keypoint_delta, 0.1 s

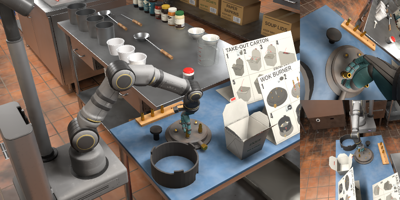R 110 953 1197, 9 93 -37, -21 38 90, 23, tips 12 21 104, 20 57 105, 5 58 105. Base. Camera 1906, -3 55 83, 100 5 0

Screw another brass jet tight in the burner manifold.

R474500482579498548525501523t500500500i500500500m500501500
